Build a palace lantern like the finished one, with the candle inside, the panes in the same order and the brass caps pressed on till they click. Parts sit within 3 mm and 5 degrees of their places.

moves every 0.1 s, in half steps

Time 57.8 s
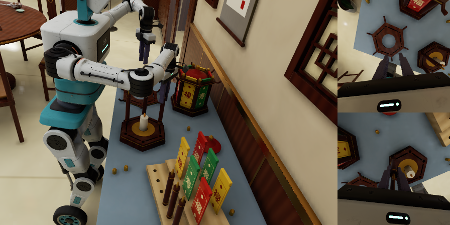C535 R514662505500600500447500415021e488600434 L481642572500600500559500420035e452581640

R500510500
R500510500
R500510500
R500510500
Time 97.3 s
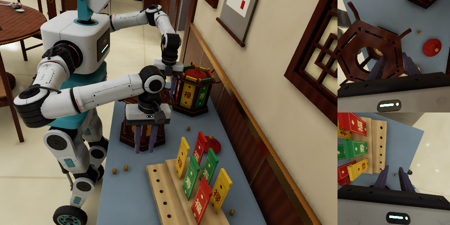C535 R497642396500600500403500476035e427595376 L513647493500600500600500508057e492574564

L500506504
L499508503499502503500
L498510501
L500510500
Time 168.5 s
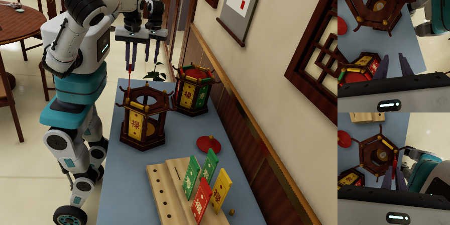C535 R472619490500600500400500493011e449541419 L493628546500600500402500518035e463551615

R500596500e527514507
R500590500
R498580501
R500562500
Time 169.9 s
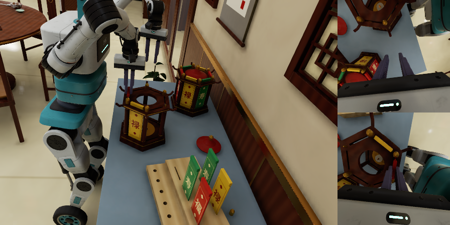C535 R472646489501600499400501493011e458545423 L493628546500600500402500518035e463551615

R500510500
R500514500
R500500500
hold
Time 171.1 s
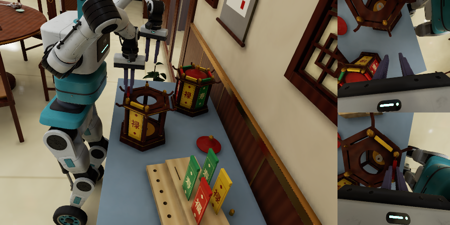C535 R472645489502600500400502493011e458545423 L493628546500600500402500518035e462551615

hold
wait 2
R500502500
R500508500
R500512500
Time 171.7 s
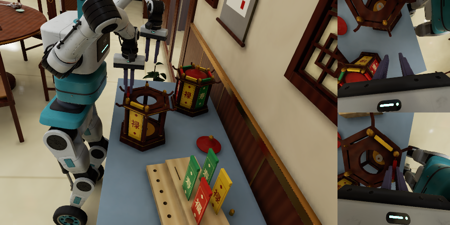C535 R472645490502600500400502493011e458545423 L493628546500600500402500518035e462551615

R500512500
R500514500
R500500500
hold
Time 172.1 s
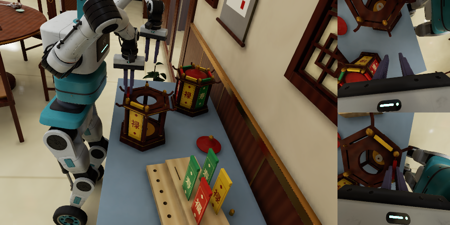C535 R472646490503600500400503493011e458545424 L492628546500600500402500518035e463551615

hold
hold
hold
hold
R500496500
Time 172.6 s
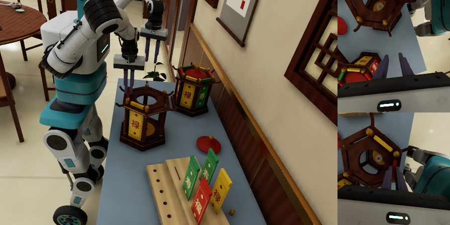C535 R472646490502600500400502493011e458545423 L493628546500600500402500518035e462551615

R500492500
R500492500501500502500
R500496500499500503500
R500500500499500503500
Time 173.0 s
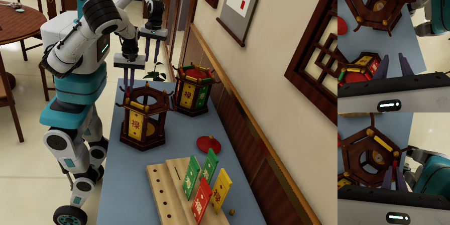C535 R472645490502600500400502493011e458545423 L493628546500600500402500518035e462551615

hold
R500500500
hold
hold
R500504500
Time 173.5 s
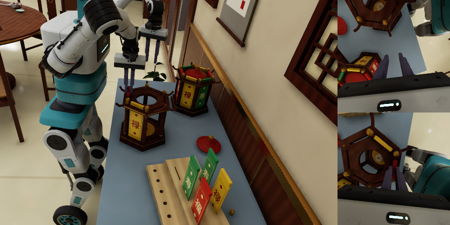C535 R472645490501600500400501493011e458546423 L493628546500600500402500518035e462551615

R500510500
R500512500
R500510500
R500510500
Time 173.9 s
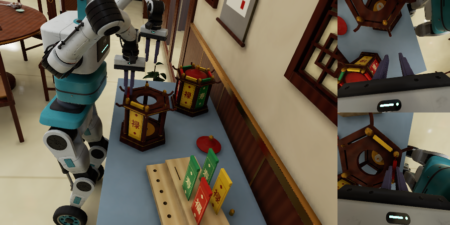C535 R472647490501600500400501493011e460546424 L493628546500600500402500518035e462551615

R500512500
R500512500
R502510499
R500510500
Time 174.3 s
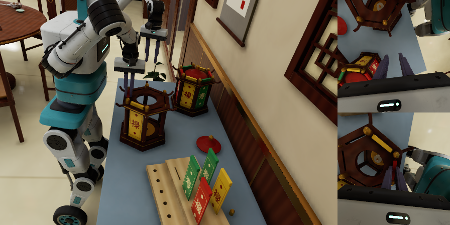C535 R472650490501600500400500493011e461547424 L493628546500600500402500518035e462551615

R500510500
R500506500
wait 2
R500500500500500500515
hold
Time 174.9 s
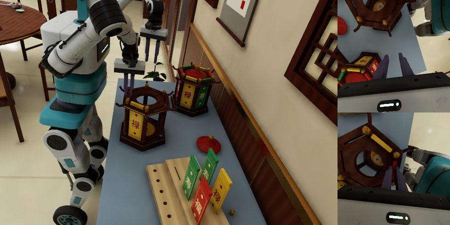C535 R472651490501600500400500493011e461547425 L493628546500600500402500518035e462551615

hold
hold
hold
hold
R500484500
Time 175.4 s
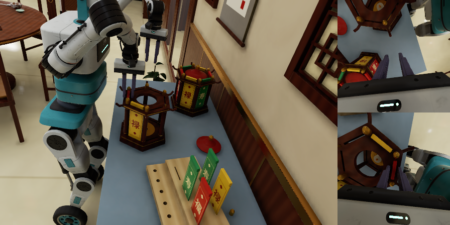C535 R472651490500600500400500493026e461547425 L493628546500600500402500518035e462551615

R500452500
R501434502e468482482
R500436500
R498456501
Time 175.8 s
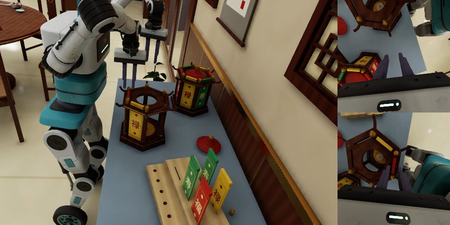C535 R472638490501600500400501493026e456544421 L493628546500600500402500518035e462551615

R500482500
hold
R500500500
hold
B501500505
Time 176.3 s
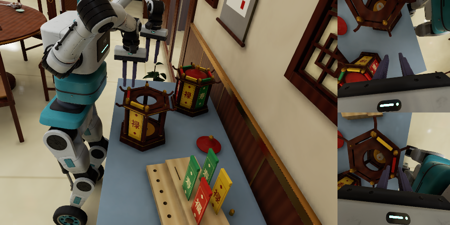C535 R472636490500600500400500493026e455544421 L493628546500600500402500518035e462551615

B504500518
B509500535
B513501550
L502500503 B515501559
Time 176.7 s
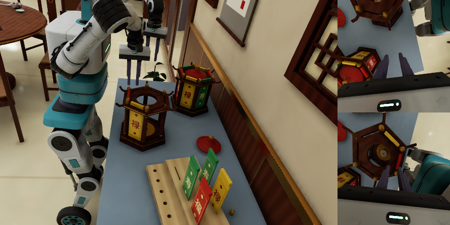C535 R477636496501600500401501484026e467544426 L492628554500600500400500509035e456551620

R501500502 L499500503 B515501561
B513500555
B510500542
B506500525
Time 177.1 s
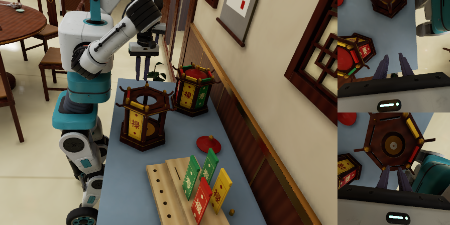C535 R485636509500600500405500468026e486544438 L490628569500600500400500492035e443552627

hold
R499500498 L501500497
hold
hold
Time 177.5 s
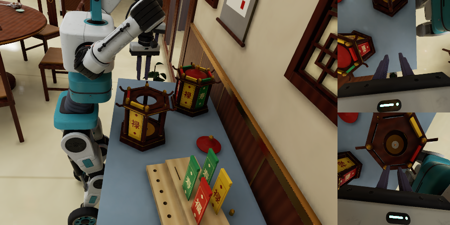C535 R485636510501600500406501466026e488544439 L490628570500600500400500491035e442551628

hold
hold
hold
R520502472499500498506
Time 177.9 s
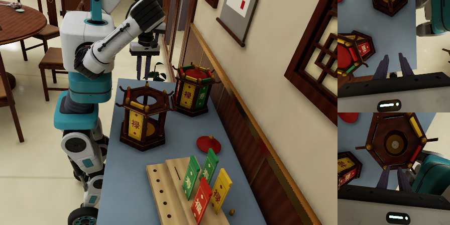C535 R486636509501600500406501466026e488544439 L490628570500600500400500491035e443551628

R542504442497500499500
R559506420496502500500
R567506409495502499500e489534423
R569506405493500497500e482534427
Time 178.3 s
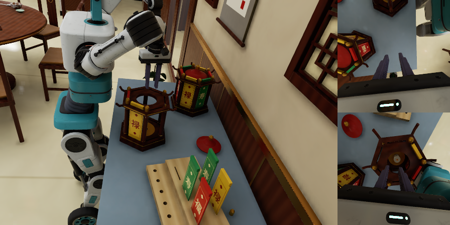C535 R499638492501600497406500467032e487551424 L490628570500600500400500491035e442551628

R571506404491500496500e485540432
R572506403491502496500e493556437
R572506403491502496500e493560441
R572506403489502497500e494560450
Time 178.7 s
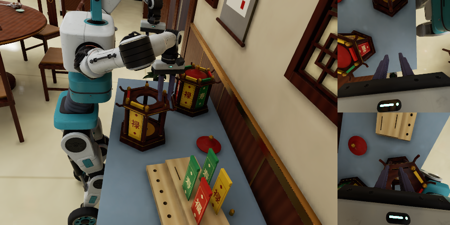C535 R515639471503600492405500468032e485563409 L490628570500600500400500491035e442551628

R572506403488502496500
R572506403488502496500
R572504403488502496500
R572504403490502495500
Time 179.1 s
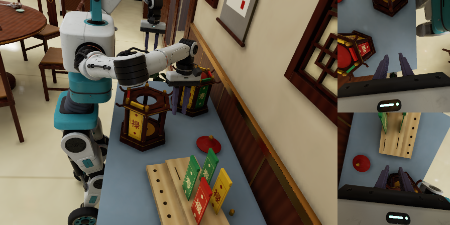C535 R528640453505599485405500469032e482572401 L490628570500600500400500491035e442552628

R572506403491502496500
R572506403491502496500
R574504405491502496500
R574504405491502496500
